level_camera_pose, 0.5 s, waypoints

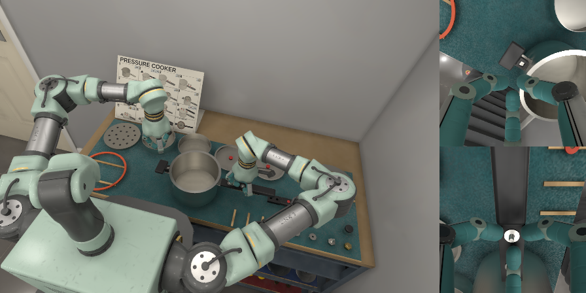R 148 869 541, 4 100 -1, -69 2 -73, 24, tips 0 -21 133, 17 9 133, -16 10 133. L -164 749 621, 0 100 0, 66 1 75, 13, tips 0 15 147, 12 -7 146, -12 -7 146. Base. Camera 976, 5 76 64, 100 -7 0
R537717385504600499431502427024t500500500i500500500m500500500 L459687405500600500566501575013t500500500i500500500m500500500 B500500500

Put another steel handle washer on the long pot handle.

R537713385503600499431501427025t500500499i500501500m499500500
